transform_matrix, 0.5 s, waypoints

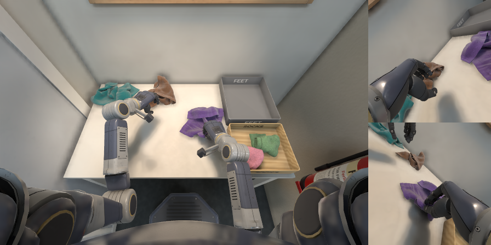R 434 -105 875, 28 9 -96, 92 25 29, 5, tips 16 35 125, 21 54 127, 4 57 126, -13 49 123, -27 49 110. L 548 146 933, 26 -12 -96, -87 40 -29, 39, tips 15 -21 124, 21 -74 125, 4 -75 125, -13 -75 122, -28 -77 109. Base. Head 0 58. Camera 101 0 1509, 53 0 -85, 0 -100 0
right matrix: -0.262 0.924 0.278 0.434 0.965 0.246 0.093 -0.105 0.018 0.292 -0.956 0.875; gripper: 0.005; thumb: 0.016 0.035 0.125; index: 0.021 0.054 0.127; middle: 0.004 0.057 0.126; ring: -0.013 0.049 0.123; little: -0.027 0.049 0.110
left matrix: -0.420 -0.869 0.262 0.548 -0.908 0.403 -0.118 0.146 -0.003 -0.287 -0.958 0.933; gripper: 0.039; thumb: 0.015 -0.021 0.124; index: 0.021 -0.074 0.125; middle: 0.004 -0.075 0.125; ring: -0.013 -0.075 0.122; little: -0.028 -0.077 0.109
base: 0.000 0.000 0.000
head: -0.001 1.012

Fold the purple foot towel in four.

right matrix: -0.440 0.821 0.363 0.423 0.898 0.394 0.195 -0.124 0.017 0.412 -0.911 0.871; gripper: 0.000; thumb: 0.017 0.056 0.118; index: 0.020 0.040 0.121; middle: 0.005 0.051 0.123; ring: -0.013 0.048 0.122; little: -0.027 0.050 0.110
left matrix: -0.509 -0.843 0.175 0.528 -0.861 0.499 -0.100 0.091 -0.003 -0.202 -0.979 0.907; gripper: 0.040; thumb: 0.015 -0.019 0.124; index: 0.021 -0.073 0.125
